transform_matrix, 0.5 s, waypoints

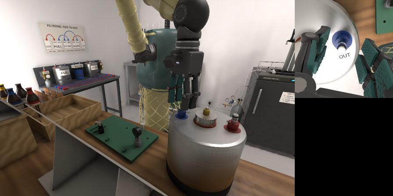R 802 -301 1052, 1 -2 -100, -99 -13 -1, 54. Camera 1137 -520 1219, -88 28 -38, 31 95 -1
matrix: 0.129 -0.992 0.008 0.802 -0.991 -0.129 -0.018 -0.301 0.019 -0.005 -1.000 1.052; gripper: 0.054

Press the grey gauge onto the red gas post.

matrix: 0.280 -0.956 0.091 0.746 -0.919 -0.295 -0.262 -0.366 0.277 -0.010 -0.961 1.058
